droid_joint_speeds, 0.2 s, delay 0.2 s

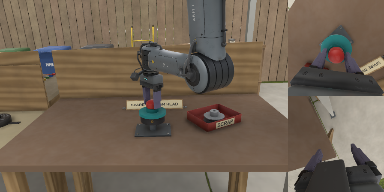R joints -20 3 -6 114 11 -95 -4, 316 -233 129, 0 0 -100, 0 -100 0, 94. L joints -8 -9 40 107 -22 -96 -59, 309 420 126, 0 0 -100, 65 76 0, 58. Torso joints 667. Base. Camera -546 221 467, 91 25 -33, 24 -97 -5

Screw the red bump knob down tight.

[0.00, 0.00, 0.00, 0.00, 0.00, 0.00, 0.00, 0.00, -0.10, 0.11, -0.29, 0.02, 0.88, 0.01, 1.54, 0.39, 0.000, 0.000, 0.000, 0.00]
